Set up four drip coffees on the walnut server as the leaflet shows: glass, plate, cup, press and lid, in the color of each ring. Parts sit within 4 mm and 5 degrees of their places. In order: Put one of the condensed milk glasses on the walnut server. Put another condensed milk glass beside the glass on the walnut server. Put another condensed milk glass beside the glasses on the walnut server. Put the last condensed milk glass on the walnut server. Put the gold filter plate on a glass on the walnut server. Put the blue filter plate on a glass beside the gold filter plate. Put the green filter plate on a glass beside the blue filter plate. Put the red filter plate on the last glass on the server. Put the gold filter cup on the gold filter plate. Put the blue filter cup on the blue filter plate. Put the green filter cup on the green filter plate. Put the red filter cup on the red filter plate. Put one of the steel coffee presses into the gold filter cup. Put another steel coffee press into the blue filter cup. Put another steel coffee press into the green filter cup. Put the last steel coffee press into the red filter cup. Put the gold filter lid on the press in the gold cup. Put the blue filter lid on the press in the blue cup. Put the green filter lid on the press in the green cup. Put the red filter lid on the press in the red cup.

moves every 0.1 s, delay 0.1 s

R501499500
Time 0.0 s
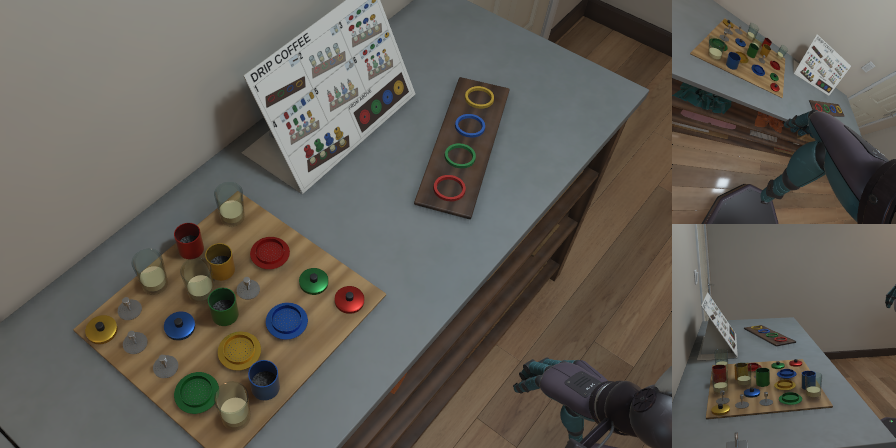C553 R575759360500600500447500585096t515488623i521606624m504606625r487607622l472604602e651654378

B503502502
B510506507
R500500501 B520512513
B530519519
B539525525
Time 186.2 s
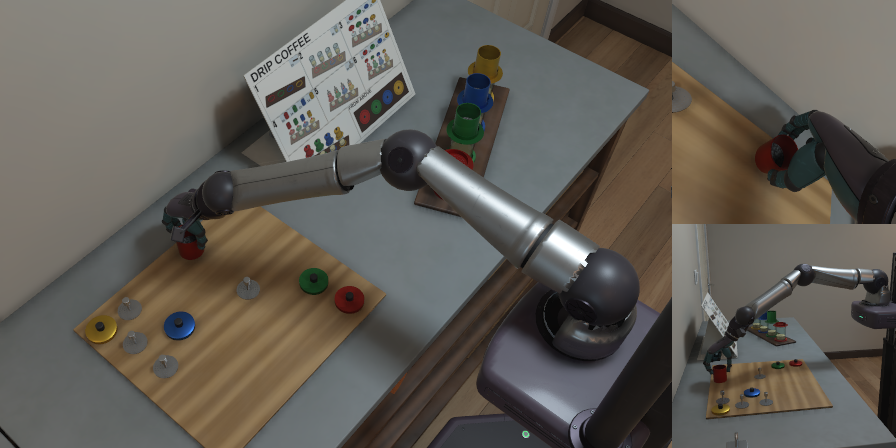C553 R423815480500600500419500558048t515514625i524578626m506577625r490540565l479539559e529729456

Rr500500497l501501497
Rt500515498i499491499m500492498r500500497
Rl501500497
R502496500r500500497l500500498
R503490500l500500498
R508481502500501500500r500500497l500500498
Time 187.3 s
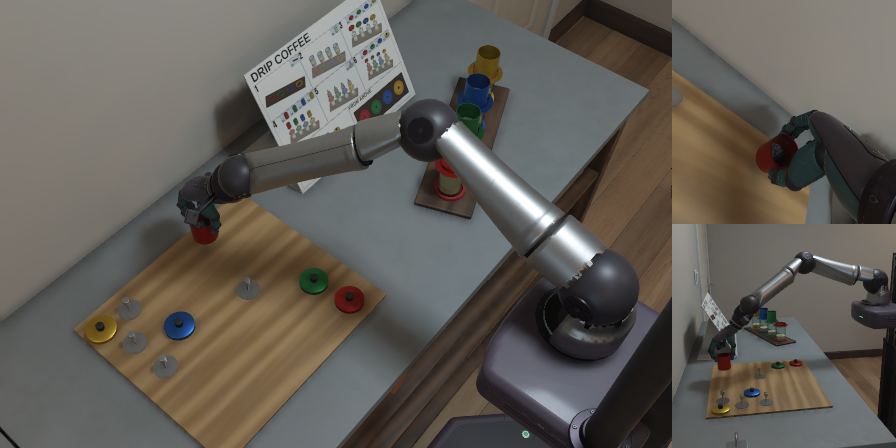C553 R436803484499600500423499564047t515515625i523577626m506576625r490541557l479540552e539712462

R573482519500514499500e541450507
R574486520500515499500
R575488520499516499500r500502499
R575488521499517499500
R575488521499519499500e536464495
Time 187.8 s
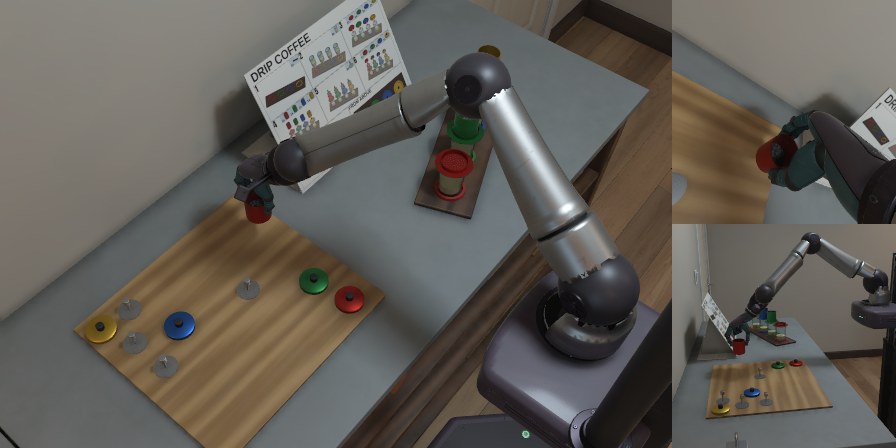C553 R462798491500600500436499576047t515515625i523577626m506576625r490543556l478541551e552695463

R574488520500519500500e535467494
R574489520500520500500
R574489520500520500500
R574489520500520499500
R574488520500520499500
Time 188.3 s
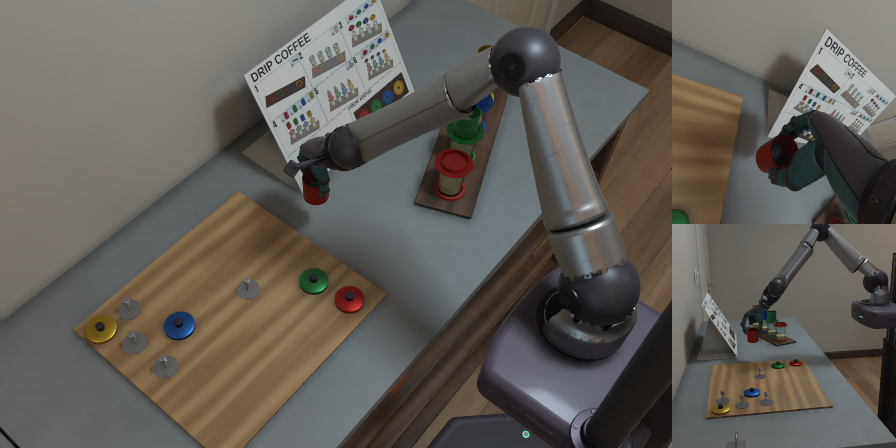C553 R494793501499600500461500592047t515515625i523577626m506576625r490543556l478541551e569679459

R574488520500519499500e532478489
R573488520500519500500
R574489520500518500500
R573489520500518500500
R573489519500517499500
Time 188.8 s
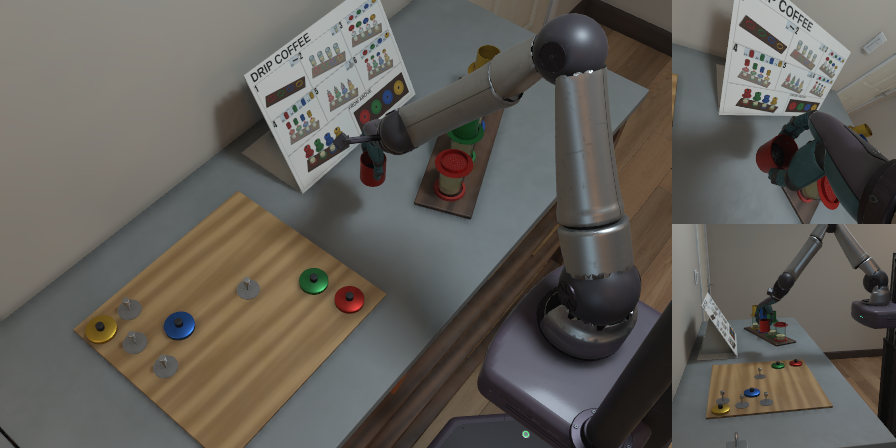C553 R521789509499600500484500599047t515515625i523577626m506576625r490543556l478541551e579672455

R574489520500516499500e529486487
R572490519500515500500
R569492518500513500500
R561495516500510500500
R551498513499508500500
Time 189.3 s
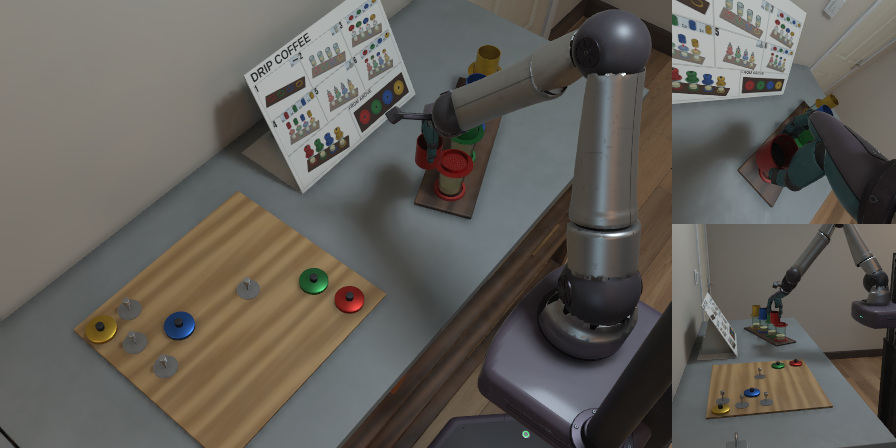C553 R552785518500600500506500600047t515515625i523577626m506576625r490543556l478541551e592665449

R539501510500506499500
R526503507
R516504503
R508503501500501500500
hold
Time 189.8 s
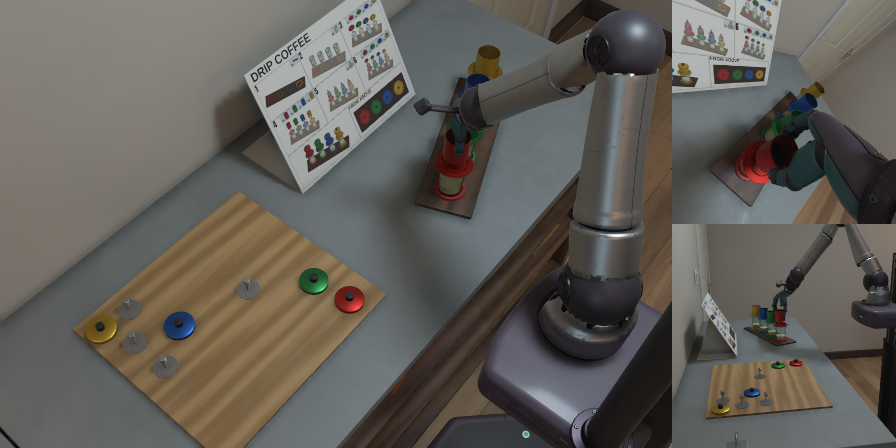C553 R562786521500600500511500599047t515515625i523577626m506576625r490543556l478541551e594665448

hold
hold
hold
hold
R500499499
hold
R500499498
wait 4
R500501499
R499502499
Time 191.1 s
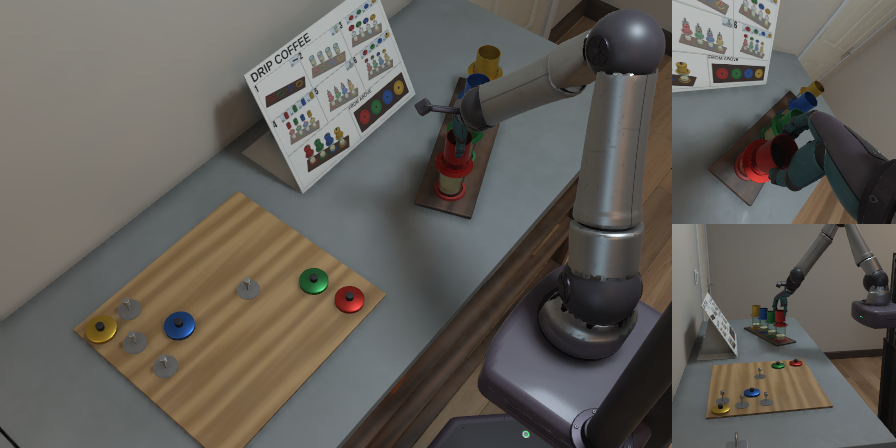C553 R562786521500600500512500599047t515515625i523577626m506576625r490543556l478541551e594665449

R499504499
R499505499
R500505498
R500506498
R501506498
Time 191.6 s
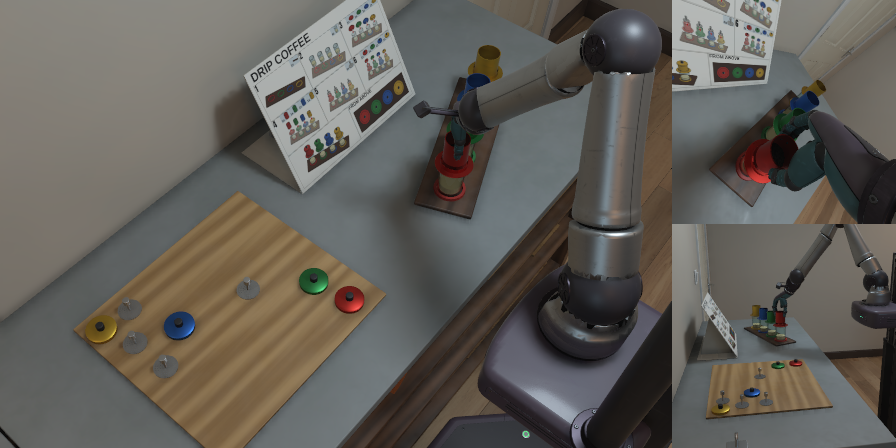C553 R562788520500600500512500599047t515515625i523577626m506576625r490543556l478541551e594666450

R501506499
R501505499
R501505499
R500505499
R500505499
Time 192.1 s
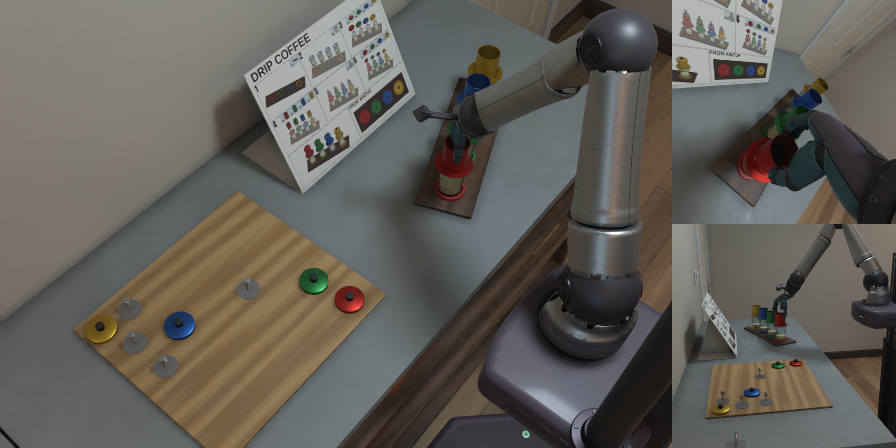C553 R562790520500600500512500599047t515515625i523577626m506576625r490543556l478541551e593667452

hold
hold
hold
Rt501512498i500494499m500495499
R501499499t500504500i500498500m500498500
Rt500499500i500501500m500501500
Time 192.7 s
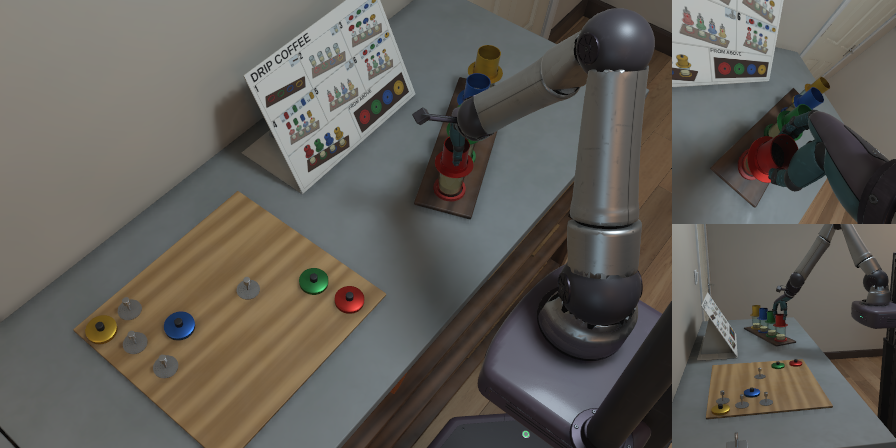C553 R562792520500600500512500599047t515515624i524577626m506577625r490543556l478541551e593668453

R501498499t500497500i499503500m500503500
R501495499t500495500i500505500m500505500
R501491499t500492500i500509500m500509500r500498504l500500503e505497496
R501484499t500495500i500507500m500507500l500499503
R501478499m500504500r500498507l501498506
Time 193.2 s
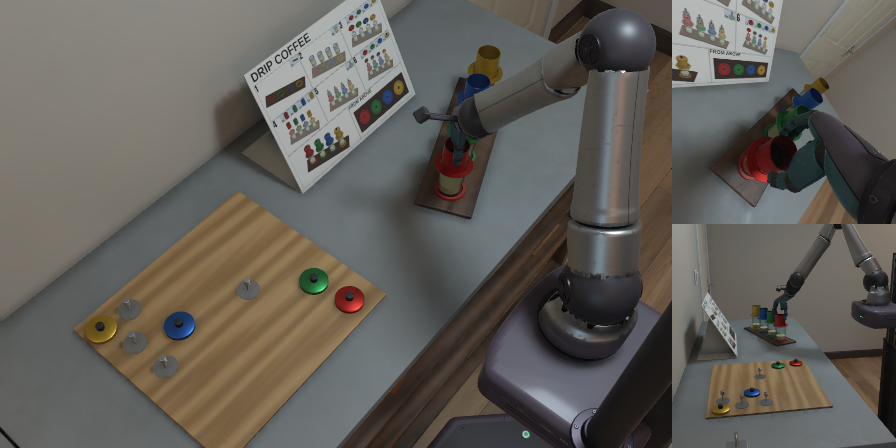C553 R562790520500600500512500599062t515508625i524585626m506584625r490542558l478541553e594667451

R501475499i500500499r500500504
R500475499r500500504l500500503
R500480499t500501500l500500502
R500486500r500500502l500500502
R501492500
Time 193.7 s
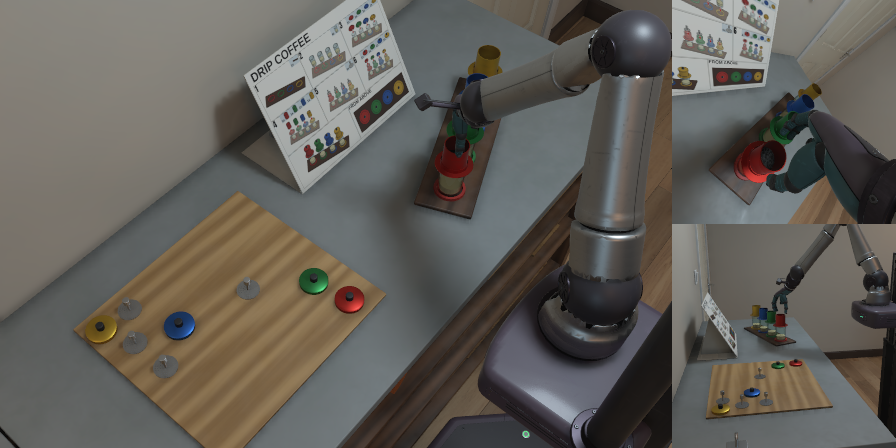C553 R562781520500600500512500599064t515507625i524586625m506586625r490541564l478539558e596663445

Rr500499501
Rr500499501
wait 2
Rt501499500i500501501m500499500
Rt500495500i498506501m499487496
Rt500488500i495513500m499467479
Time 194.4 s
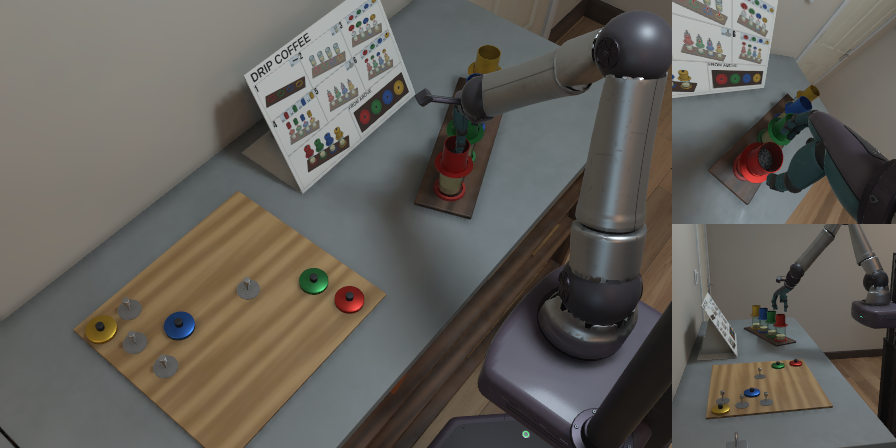C553 R562780520500600500512500599064t515507625i524587625m506586625r490540566l478539559e596663445

Rt500484499i494515499m500462461
Rt501486498i494513498m501473460
hold
Rt500496499
Rm500499494
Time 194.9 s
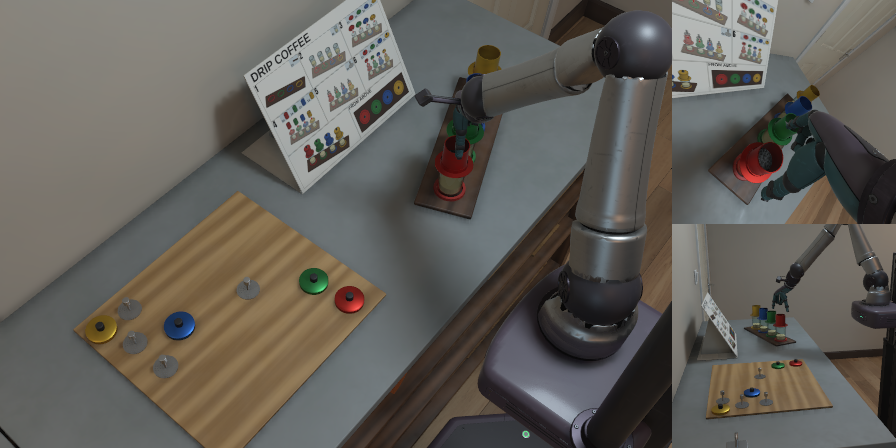C553 R562780520500600500512500599071t515489623i516606624m506543580r490540566l479539559e596663445

Rm500500495
Rm500501496
R498500497t500517502i499489502
R494501495500499500500i499489502
R486503490500497500500t500514501i500488501
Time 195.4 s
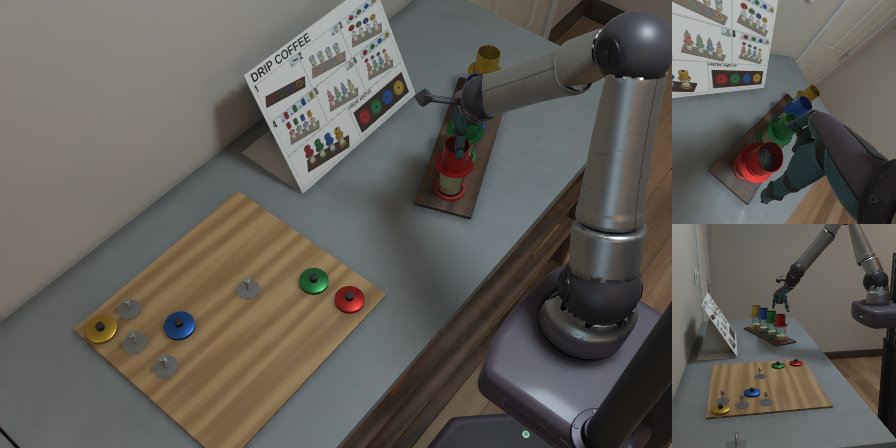C553 R562780520500600500512500599067t515491624i515603625m506544574r490540566l479539559e596663445

R476505484500495500500t500510500
R464508477500492500500t500510499i500498498
R453511471500489500500t500512500i500494499e484504505
R446513466500487500500t500511500i500490500e482506507
R443514464500485501500t500510500i500489500
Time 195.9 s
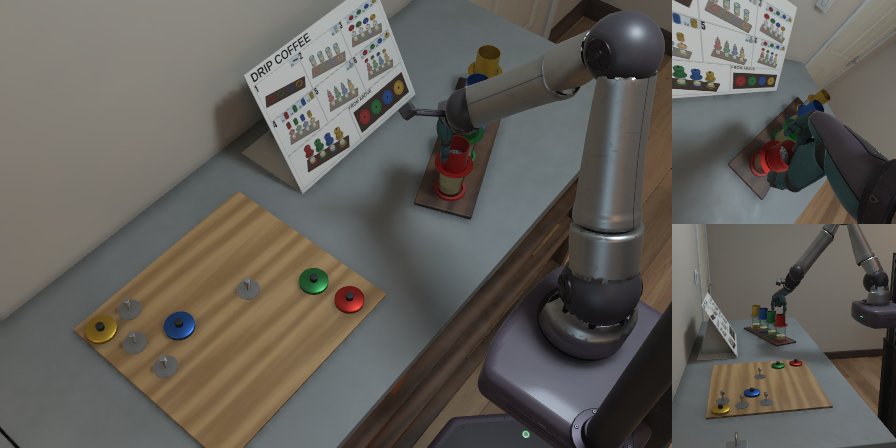C553 R549783513500600500502500600035t515515625i515587626m506544574r490540566l479539559e590664446

R442514463500483501500t500508500i500489500
R441514463500481500500t500508500i500488500
R441514463500480500500t500502500i500489500
R441513464500479500500t500503500i500494500
R441514464500478501500t500502499i500496499e477514513
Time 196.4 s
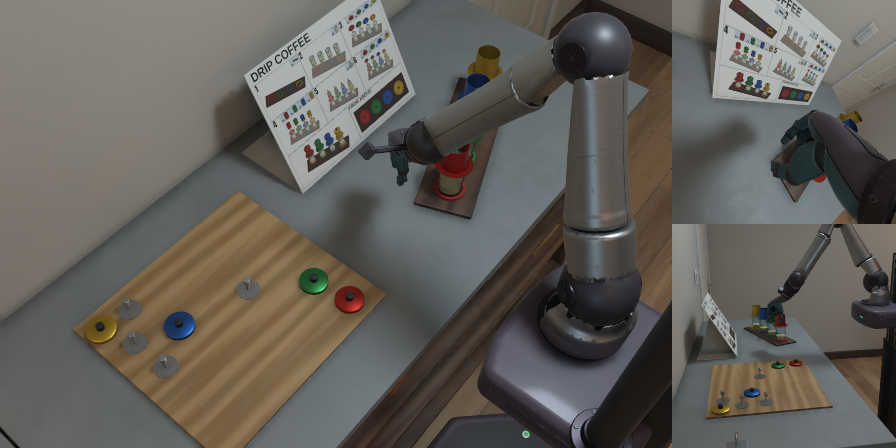C553 R525789498501600500477500597016t515525625i515569626m506544574r490540566l479539559e581667449

R441514464500478501500t501508498i501493498m500500499r500500499l500500499e476516514
R441514463500478501500t500502499i500496499m499500500r499500500l501500500e474518514
R441513463500478500500t500505499i500493499m500500499r500500499l500500499
R441514463500478500500t500508498i501491498m500500497r500500497l500500497
R442514464500478500500t500497501i500504501m500500501r500500501l500500501
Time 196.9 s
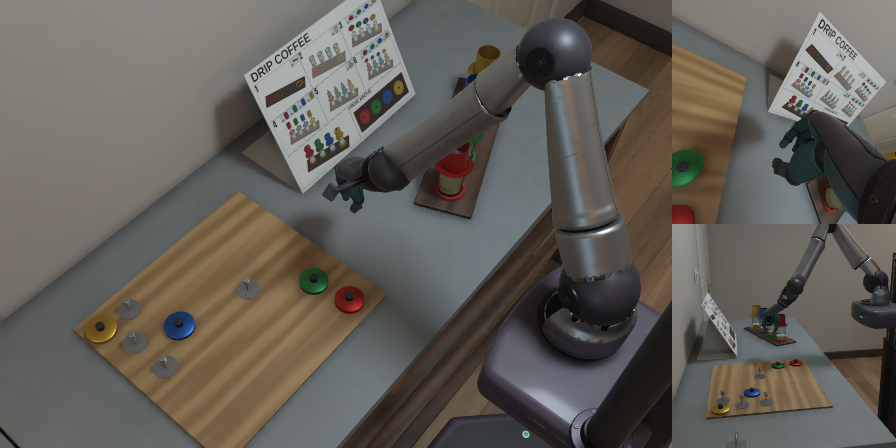C553 R503795485500600500452500587008t515530623i516563624m506544573r490540565l479539559e572673453

R442514464500479501500
R442513464500479501500i499508502m500500502r500500502l500500502
R442514463500481501500
R442515463500482501500
R444515465500484501500
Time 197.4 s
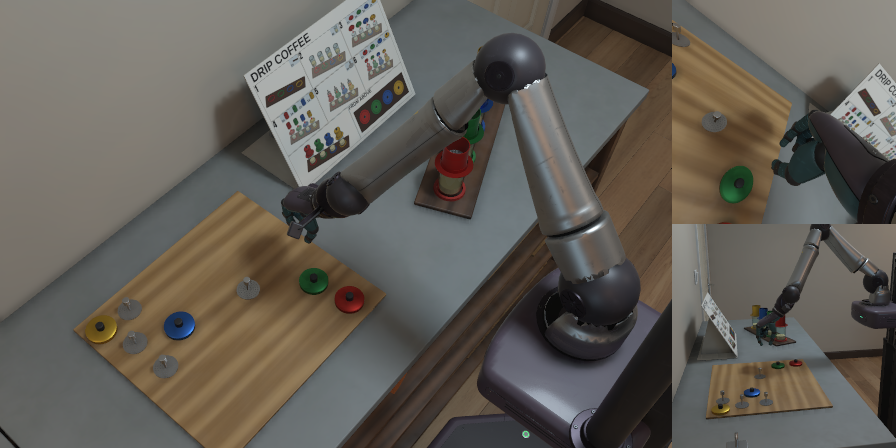C553 R477801469500600500426500568012t515528624i516566626m506544574r490540566l478539560e556684456

R448515468500487500500e466529499
R455515473500489500500
R464515477500492501500
R474513483500495501500
R483511489500497501500
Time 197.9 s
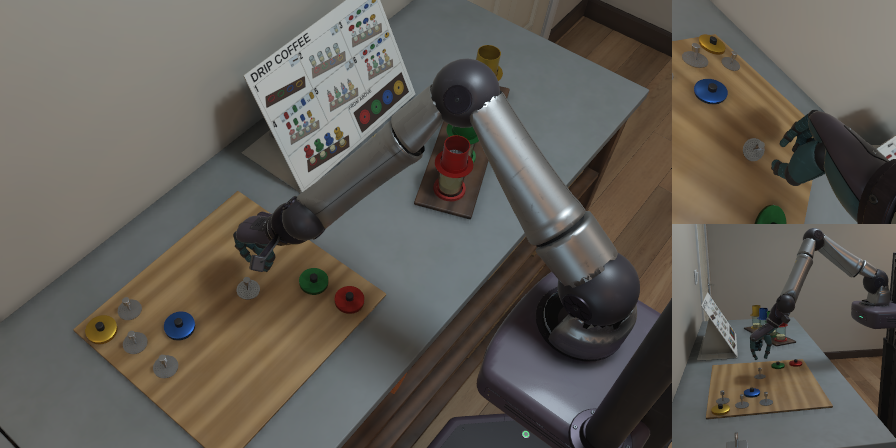C553 R458808457501600500416500554013t515527624i515566626m506544574r490540566l478539559e544694455

R491507494
hold
R500501499
R501500500
hold
